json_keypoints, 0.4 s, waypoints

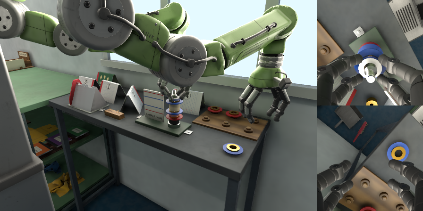R 472 -349 105, 0 0 -100, -71 70 0, 58, tips 19 -37 147, 18 37 147, -18 38 147, -18 -37 147. L 415 -71 125, 0 0 -100, -85 52 0, 23, tips 19 20 146, 18 -20 146, -18 -19 146, -18 20 147. Base. Camera -160 -495 384, 70 61 -38, 65 -76 -3
{"right": {"points": [471.5, -349.0, 224.8, 499.9, -376.3, 104.9, 444.1, -321.2, 104.8], "thumb": [18.8, -37.4, 146.6], "index": [18.4, 37.1, 146.7], "middle": [-18.4, 37.5, 147.1], "ring": [-18.4, -37.4, 146.7]}, "left": {"points": [414.7, -71.0, 245.3, 396.3, -59.6, 125.3, 433.4, -82.3, 125.4], "thumb": [18.9, 19.9, 146.1], "index": [18.4, -19.6, 145.9], "middle": [-18.4, -19.0, 146.1], "ring": [-18.4, 19.6, 146.7]}, "base": [0.0, 0.0, 0.000]}

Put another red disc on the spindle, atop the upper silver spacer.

{"right": {"points": [472.8, -347.9, 224.9, 501.0, -375.5, 104.9, 445.5, -319.8, 104.9], "thumb": [18.8, -37.5, 146.6], "index": [18.4, 37.6, 146.7], "middle": [-18.4, 38.3, 147.1], "ring": [-18.4, -37.9, 146.7]}, "left": {"points": [414.6, -71.1, 247.1, 392.4, -57.3, 127.1, 437.1, -84.7, 127.2], "thumb": [18.9, 24.3, 146.0], "index": [18.4, -24.4, 146.9], "middle": [-18.4, -24.9, 147.0], "ring": [-18.4, 25.1, 146.6]}, "base": [0.2, 0.0, 0.000]}
